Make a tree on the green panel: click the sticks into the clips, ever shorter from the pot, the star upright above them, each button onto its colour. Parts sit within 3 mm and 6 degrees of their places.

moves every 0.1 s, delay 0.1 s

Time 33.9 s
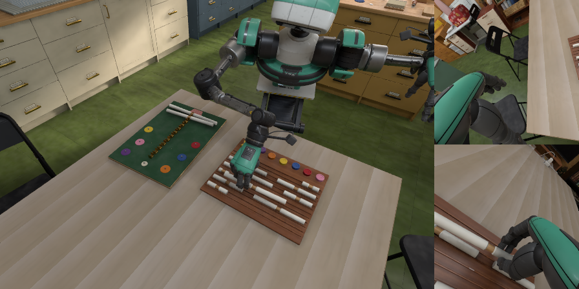C544 R524670385499600499447498415011t514532624i524557626m507558625r490542557l478541552e492634476 L650608411499600500507500600096t515512623i521394624m504394625r487393622l472396602e705610479

R468495546505499497500e462499536
R468496546505499497500e464496538
R468497546505499498500
R468498546505499498500
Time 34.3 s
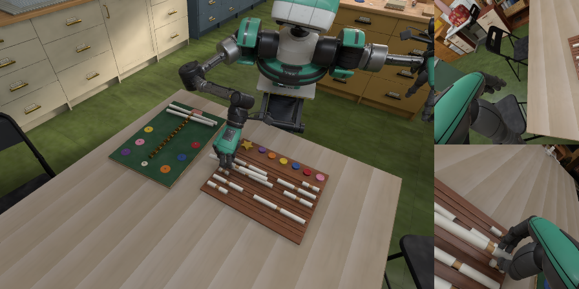C544 R511668404503600504448505414011t514532624i524557626m507558625r490542556l478541551e476634491 L650608411499600500507500600096t515512623i521394624m504394625r487393622l472396602e705610480

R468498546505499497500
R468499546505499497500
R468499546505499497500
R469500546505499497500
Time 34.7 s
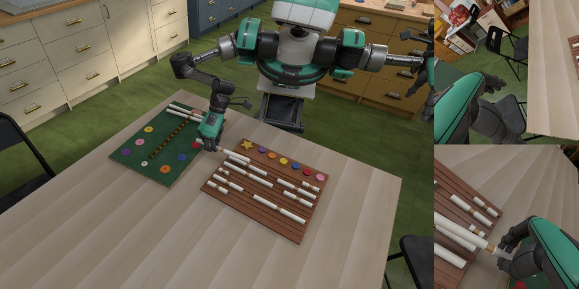C544 R497667424506599510450512414011t514532624i524557626m507558625r490542556l478541551e464632510 L650608411499600500507500600096t515512623i521394624m504394625r487393622l472396602e705610480

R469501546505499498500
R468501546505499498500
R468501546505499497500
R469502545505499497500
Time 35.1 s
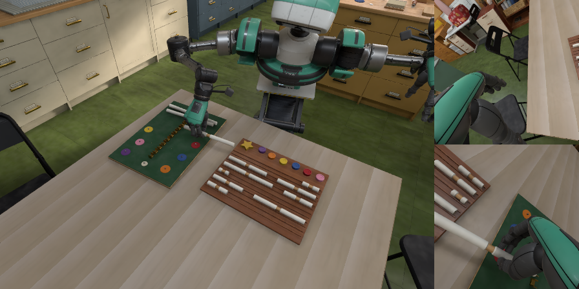C544 R484667444509598516452519414011t514532624i524557626m507558625r490542556l478541551e458624532 L650608411499600500507500600096t515512623i521394624m504394625r487393622l472396602e705610480

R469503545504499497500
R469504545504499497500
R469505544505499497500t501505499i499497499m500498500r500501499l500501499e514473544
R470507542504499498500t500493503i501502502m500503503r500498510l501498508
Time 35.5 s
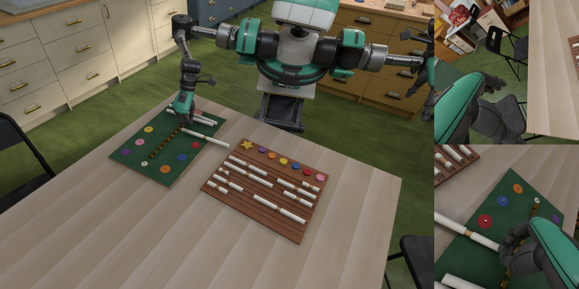C544 R471669463513597522454526415000t515543621i523552624m506553623r490542556l478541551e460610555 L650608411499600500507500600096t515512623i521394624m504394625r487393622l472396602e705610480

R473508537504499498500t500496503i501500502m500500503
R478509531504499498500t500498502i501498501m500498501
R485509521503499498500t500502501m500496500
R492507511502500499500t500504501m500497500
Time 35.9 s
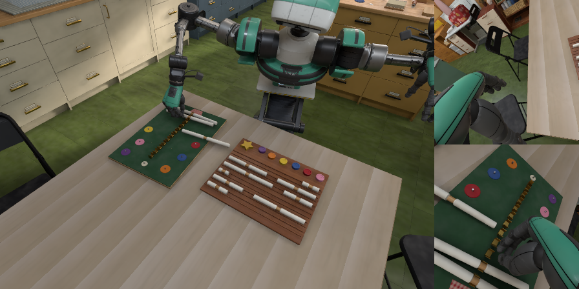C544 R461672478516595528456532416000t515539624i524552626m506553625r490540566l479539559e466602568 L650608411499600500507500600096t515512623i521394624m504394625r487393622l472396602e705610480

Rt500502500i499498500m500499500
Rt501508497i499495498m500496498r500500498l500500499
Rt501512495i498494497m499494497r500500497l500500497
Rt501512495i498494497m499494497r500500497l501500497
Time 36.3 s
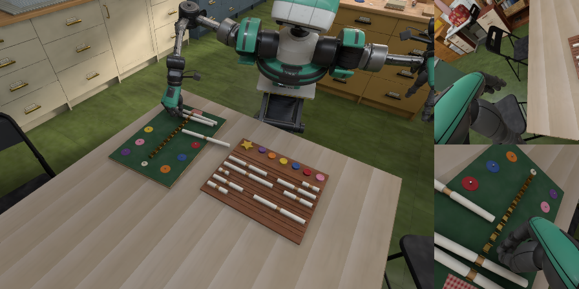C544 R460673480516594529456533416000t515542624i524550625m507551625r490540565l479539559e467601569 L650608411499600500507500600096t515512623i521394624m504394625r487393622l472396602e705610480

R501498500499500500500t501508497i499496499m499496498
R503495498497499501500t501501499i500502500m500502499r500501500l501500500
R507491494495499503500t500490500i501510500m501511500r500500502l500500502
R513489488492499504500t500485501i500511500m501514501
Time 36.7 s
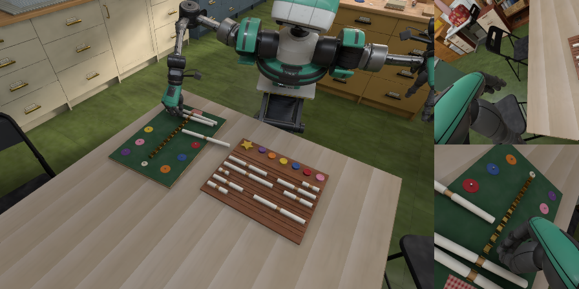C544 R461672479515595526457530415000t515542624i524551625m506551624r490540563l479539557e468600570 L650608411499600500507500600096t515512623i521394624m504394625r487393622l472396602e705610480

R519489481490499505500i500514500m500513501r500500502
R526491474489498506500l500500502
R531494469489498506500m500503500r500500501l500500501
R532498468489498505500
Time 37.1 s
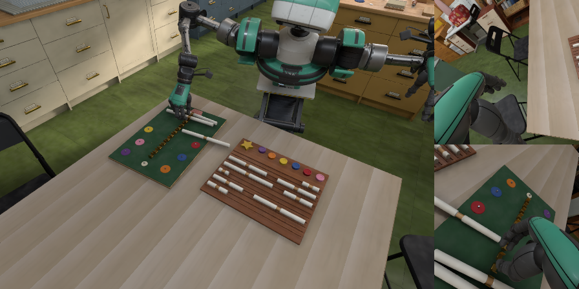C544 R469668469507599513457514411023t515528625i524566625m506566625r490540566l479539559e467601569 L650608411499600500507500600096t515512623i521394624m504394625r487393622l472396602e705610480

R530501470490498505500
R525504475490498505500
R519506482491499504500
R512507490493499503500
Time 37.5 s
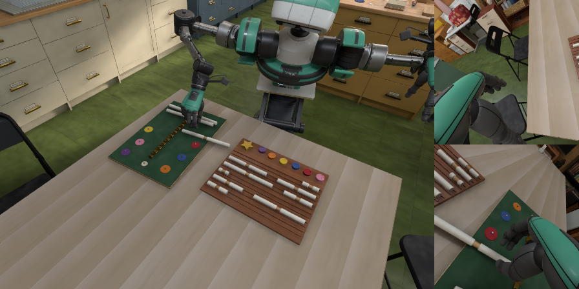C544 R481669457499600498459498409024t515527625i524566625m506566625r490540566l479539559e462606560 L650608411499600500507500600096t515512623i521394624m504394625r487393622l472396602e705610480

R506506495495499502500
hold
R500501500
hold
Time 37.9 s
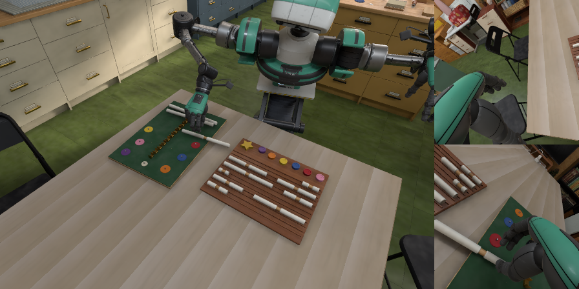C544 R483671454497600492460492409024t515527625i524566625m506566625r490540566l479539559e461608558 L650608411499600500507500600096t515512623i521394624m504394625r487393622l472396602e705610480

hold
R500508499500500501500
R500517498501500502500
R501519499
R500517500
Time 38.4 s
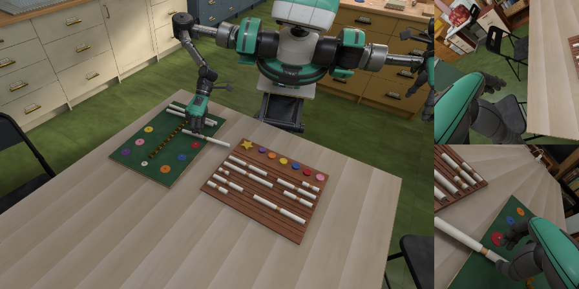C544 R483675454495600493460492409024t515527625i524566625m506566625r490540566l479539559e461609556 L650608411499600500507500600096t515512623i521394624m504394625r487393622l472396602e705610480

R500513500
R500510500
hold
hold
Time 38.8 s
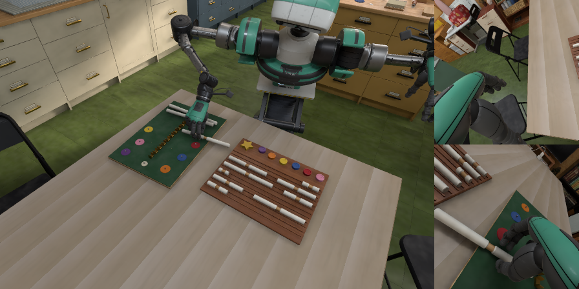C544 R483681454495600493460492409024t515527625i524566625m506566625r490540566l479539559e460611555 L650608411499600500507500600096t515512623i521394624m504394625r487393622l472396602e705610480

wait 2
R500500500
hold
R500502500
hold
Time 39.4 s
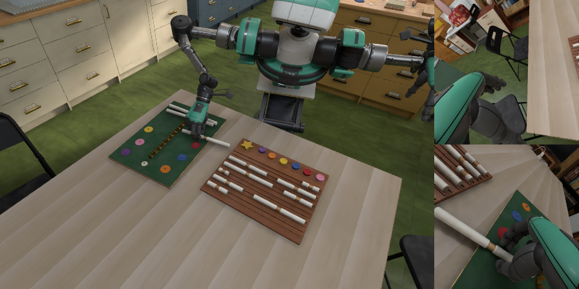C544 R483681454495600493460492409024t515527625i524566625m506566625r490540566l479539559e460611554 L650608411499600500507500600096t515512623i521394624m504394625r487393622l472396602e705610480

hold
hold
Rt500506500i500497500m500496500
Ri500496500m500495500
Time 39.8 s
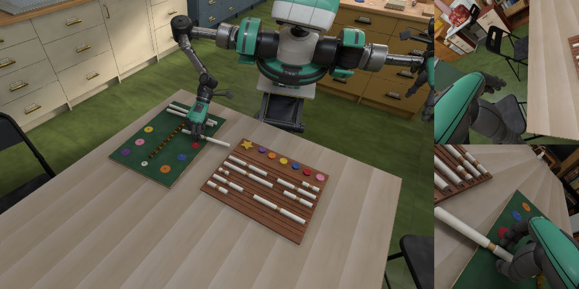C544 R483681454495600493460492409024t515528625i524566625m506566625r490540566l479539559e460611554 L650608411499600500507500600096t515512623i521394624m504394625r487393622l472396602e705610480

Rt500507500i500496500m500495500
R500501500t500508499i500496500m500495500
Rt500506499i500496500m500495500
Rt501503499i500496500m500499500
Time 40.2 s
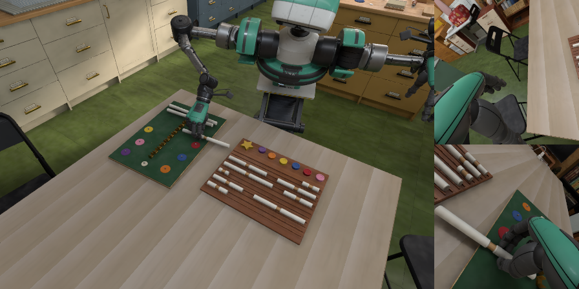C544 R483681454495600493460492409013t514533625i524562625m506560626r490540566l479539559e460611554 L650608411499600500507500600096t515512623i521394624m504394625r487393622l472396602e705610480

Rt501506499i500499500m500498499
Rt501511497i499497499m499495498r500501498l500500498
Rt502516495i499495498m499493497r500500497
Ri499494497m499492496l501500497
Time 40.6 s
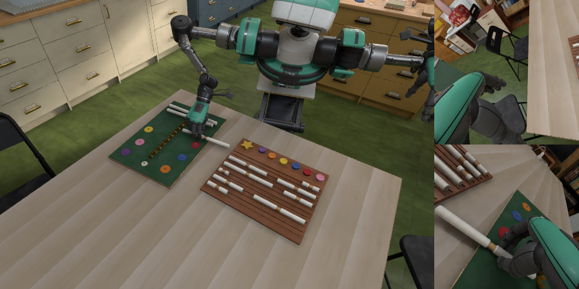C544 R483681454495600493460492409012t515534625i524561626m506560626r490540565l479539558e460611554 L650608411499600500507500600096t515512623i521394624m504394625r487393622l472396602e705610480

R500500500t502515495i499492497m500491496r500500497
R500497500r500500497l501501498
R500493500r500500497l500500498
R499487500t501515495r500500497l500500498
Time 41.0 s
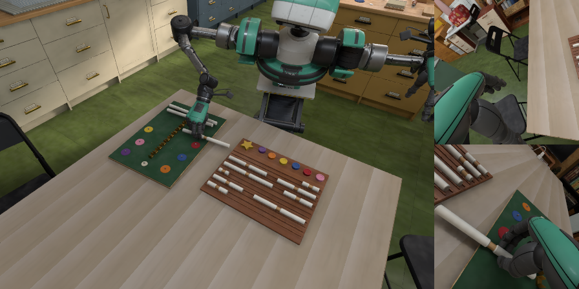C544 R483681454495600493460492409011t515535625i524561625m507560625r490540561l479540556e460611554 L650608411499600500507500600096t515512623i521394624m504394625r487393622l472396602e705610480

R498484501501501500500
R495482505503501499500r500501497l500501498
R490483510505501497500
R482485518508501495500e508488519
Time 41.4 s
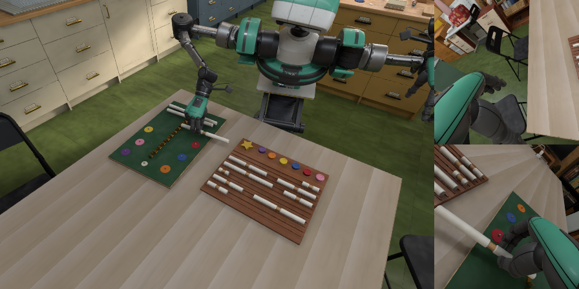C544 R481674455496600496459495409011t515535625i524560625m507560625r491541558l479540553e461609556 L650608411499600500507500600096t515512623i521394624m504394625r487393622l472396602e705610480

R476489525510501494500r499501499l500501498
R472493529511502494500
R471497531511502494500
R471500530511502494500r500501499
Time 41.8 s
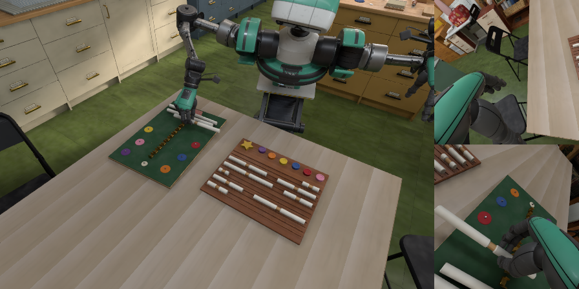C544 R471670467504599510457511410011t515535625i524560625m507560625r490542557l478541551e465603565 L650608411499600500507500600096t515512623i521394624m504394625r487393622l472396602e705610480

R473503528510501494500
R478506523510501494500
R483508517509501495500
R490508510507501496500
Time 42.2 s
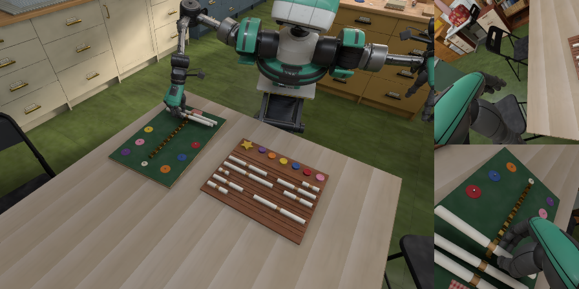C544 R461672478514596524457528414010t515535625i524560625m507560625r490542556l478541551e468599570 L650608411499600500507500600096t515512623i521394624m504394625r487393622l472396602e705610480

R495507505505501498500
hold
hold
hold
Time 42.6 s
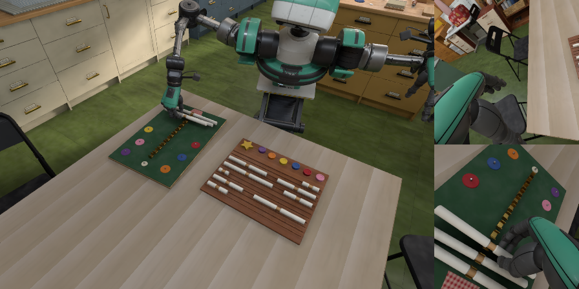C544 R459674481517594530457534416010t515535625i524560625m507560625r490542556l478541551e467599569 L650608411499600500507500600096t515512623i521394624m504394625r487393622l472396602e705610480

hold
R500504499500498500500
R500508499500496500500
R500510499
R500510500
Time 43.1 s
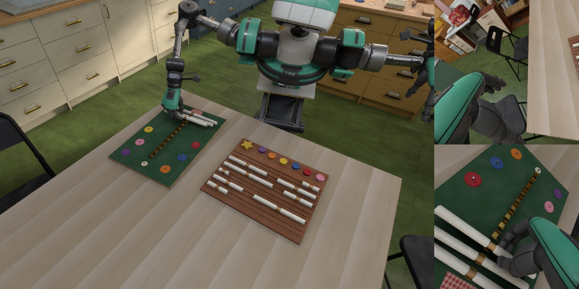C544 R459676480515594531460534415010t515535625i524560625m507560625r490542556l478541551e467600568 L650608411499600500507500600096t515512623i521394624m504394625r487393622l472396602e705610480

R500509500
R500508500
hold
hold
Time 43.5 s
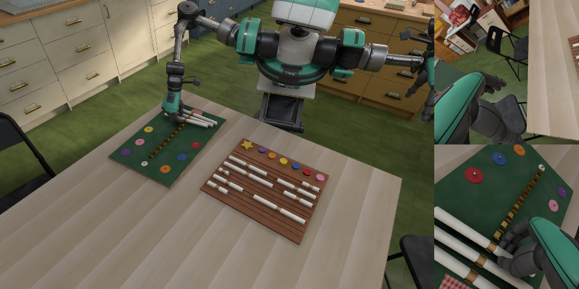C544 R459680480515594531460534415010t514535625i524560625m507560625r490542556l478541551e466600567 L650608411499600500507500600096t515512623i521394624m504394625r487393622l472396602e705610480

hold
Rt501512497i499496499m499493498
R500500500t500504499i500499500m500498499
Rt500499500i500501500m500501500
Rt500499500i500501500
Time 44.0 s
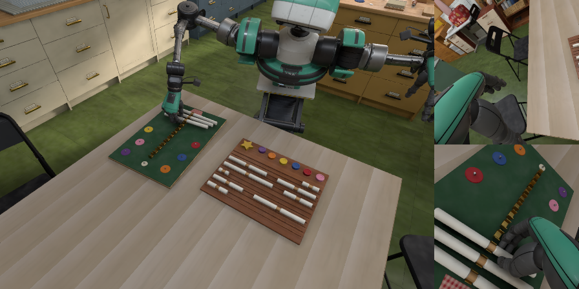C544 R459680480515594531460534415011t514534625i524560625m506560626r490542556l478541551e466600567 L650608411499600500507500600096t515512623i521394624m504394625r487393622l472396602e705610480

Rt500498500i500502500m500502500
Ri500502500m500502500
hold
Ri500499500
